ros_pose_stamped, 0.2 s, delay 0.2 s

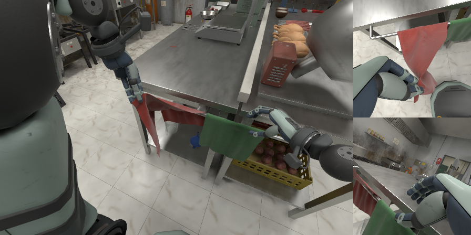R 493 -41 950, 19 67 -72, 76 35 54, 38, tips 13 14 104, 18 64 105, 4 65 105, -10 65 102. L 359 244 1052, -34 -51 -79, -69 -44 58, 0, tips 12 -33 105, 17 -41 105, 2 -40 105, -10 -38 102. Camera 126 33 1298, 62 29 -73, 43 -90 0
right_pose: {position: {x: 0.4933, y: -0.0409, z: 0.9499}, orientation: {x: -0.432, y: -0.819, z: -0.369, w: 0.077}}
right_gripper: {position: 0.0378}
right_thumb: {thumb_x: 0.0127, thumb_y: 0.0141, thumb_z: 0.1044}
right_index: {index_x: 0.0175, index_y: 0.0643, index_z: 0.1052}
right_middle: {middle_x: 0.0035, middle_y: 0.0648, middle_z: 0.1053}
right_ring: {ring_x: -0.0103, ring_y: 0.0650, ring_z: 0.1022}
left_pose: {position: {x: 0.3591, y: 0.2439, z: 1.0523}, orientation: {x: 0.847, y: -0.422, z: -0.038, w: 0.320}}
left_gripper: {position: 0.0000}
left_thumb: {thumb_x: 0.0117, thumb_y: -0.0328, thumb_z: 0.1052}
left_index: {index_x: 0.0170, index_y: -0.0410, index_z: 0.1051}
left_middle: {middle_x: 0.0022, middle_y: -0.0395, middle_z: 0.1052}
left_ring: {ring_x: -0.0101, ring_y: -0.0383, ring_z: 0.1024}

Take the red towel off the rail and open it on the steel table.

right_pose: {position: {x: 0.4932, y: -0.0409, z: 0.9500}, orientation: {x: -0.432, y: -0.819, z: -0.369, w: 0.077}}
right_thumb: {thumb_x: 0.0127, thumb_y: 0.0143, thumb_z: 0.1044}
right_index: {index_x: 0.0175, index_y: 0.0644, index_z: 0.1052}
right_middle: {middle_x: 0.0035, middle_y: 0.0649, middle_z: 0.1053}
right_ring: {ring_x: -0.0103, ring_y: 0.0648, ring_z: 0.1022}
left_pose: {position: {x: 0.3590, y: 0.2440, z: 1.0524}, orientation: {x: 0.847, y: -0.422, z: -0.039, w: 0.320}}
left_thumb: {thumb_x: 0.0152, thumb_y: -0.0558, thumb_z: 0.0955}
left_index: {index_x: 0.0162, index_y: -0.0272, index_z: 0.0992}
left_middle: {middle_x: 0.0037, middle_y: -0.0349, middle_z: 0.1025}
left_ring: {ring_x: -0.0101, ring_y: -0.0390, ring_z: 0.1023}
